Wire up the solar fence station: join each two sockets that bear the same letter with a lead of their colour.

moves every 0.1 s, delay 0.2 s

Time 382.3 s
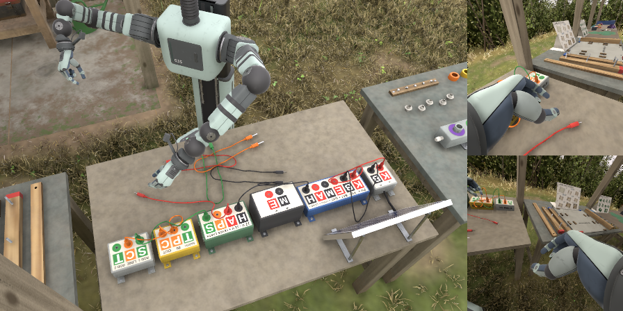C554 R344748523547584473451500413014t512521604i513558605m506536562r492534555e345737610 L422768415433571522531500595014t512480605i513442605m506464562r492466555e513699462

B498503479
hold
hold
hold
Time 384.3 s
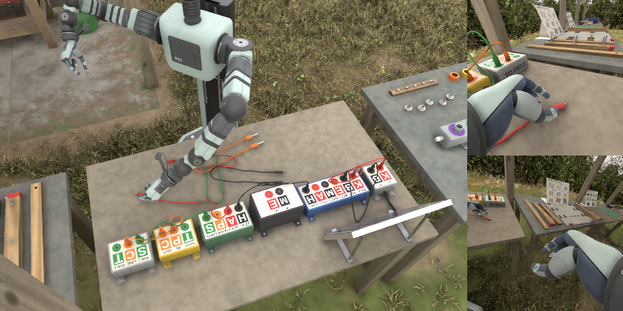C554 R343748532545584470445500417014t512521604i513558605m506536562r492534555e350737619 L412801419435571527538500593014t512480605i513442605m506464562r492466555e500721454

L497508502499498500500t500502500
L496510503500497500500
L497509503500497500500
L498508503500498500500
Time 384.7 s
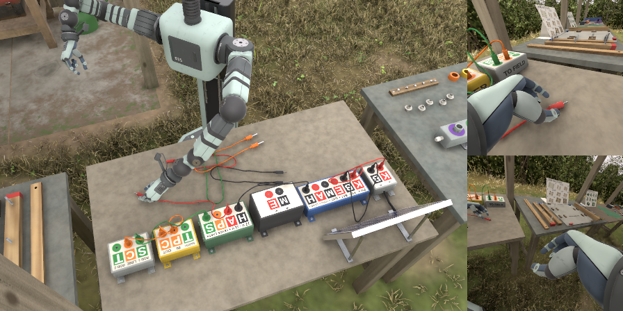C554 R343748532545584470445500417014t512521604i513558605m506536562r492534555e350737619 L411804420434571525535500594017t512482605i513440605m506464562r492466555e498723454

L499507502500498500500
L500507501
L500506501
hold
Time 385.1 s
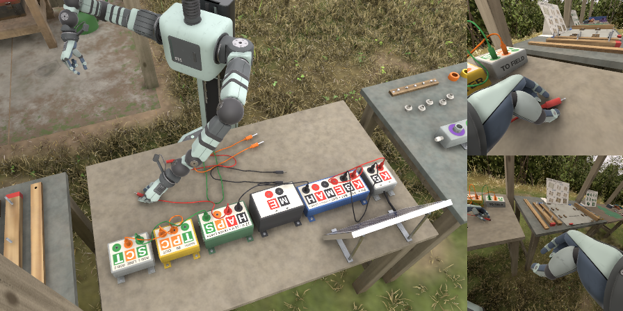C554 R343748532545584470445500417014t512521604i513558605m506536562r492534555e350737619 L409807421433571523533500594017t512482605i513440605m506464562r492466555e496726454

hold
L501502501
L501503501
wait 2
L501502501t499496500i500502500
L501501501t499495500i500504500
Lt499494500
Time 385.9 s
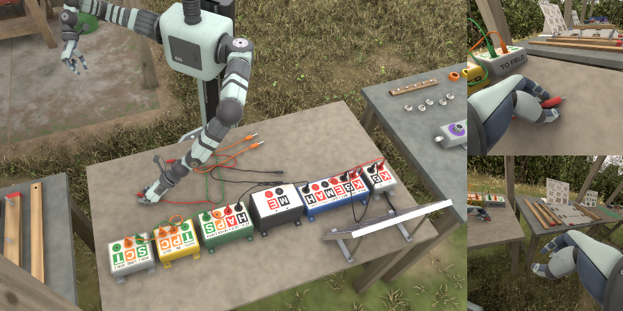C554 R343748532545584470445500417014t512521604i513558605m506536562r492534555e350737619 L409808420433571523533500594017t514482605i513440605m506464562r492466555e496726455

L502500501t499495500i500504500
Lt499495500i500504500
Lt499495500i500504500
Lt499495500i500504500
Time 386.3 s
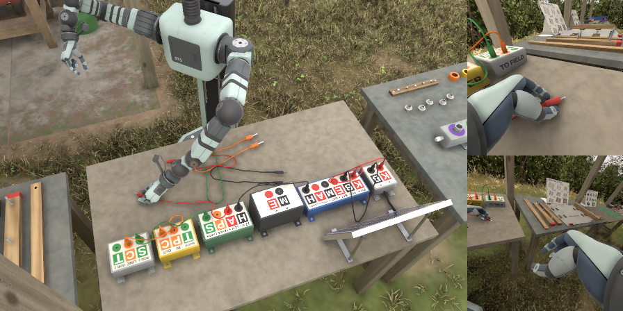C554 R343748532545584470445500417014t512521604i513558605m506536562r492534555e350737619 L409808421433571523533500594009t514476605i513444605m506464562r492466555e496726454

Lt499495500i500505500
Lt499494499i500505500
Lt498494499i500505500
L501501501t499496499i500504499
